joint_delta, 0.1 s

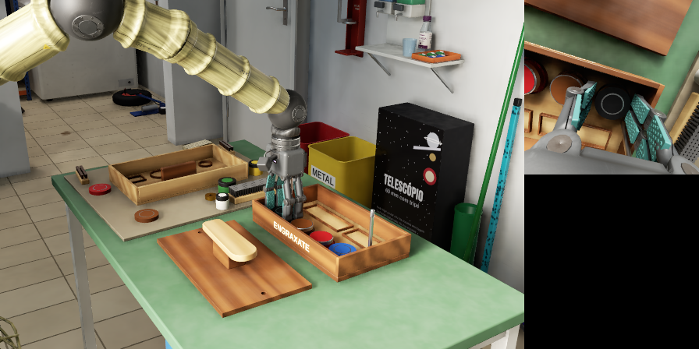R joints 127 31 19 81 -42 -57 7, 856 -399 44, -2 0 -100, -13 99 0, 60. Torso joints 526. Camera 290 -1533 633, 38 85 -37, 91 -41 0

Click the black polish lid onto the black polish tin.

R514504507499497480501500 T501
